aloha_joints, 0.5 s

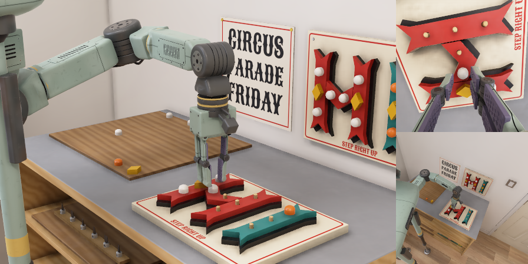R joints 19 106 86 105 73 90 2, 362 -460 81, 0 0 -100, -80 61 0, 29. Torso joints 615. Base. Camera -750 -964 556, 86 42 -30, 43 -90 -1
[0.332, 1.855, 1.493, 1.839, 1.279, 1.569, 0.041, 0.24, 0.615, 0.000, 0.000, 0.000]

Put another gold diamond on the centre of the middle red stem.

[0.108, 1.857, 1.421, 1.851, 1.258, 1.629, 0.261, 0.24, 0.615, 0.000, 0.000, 0.000]
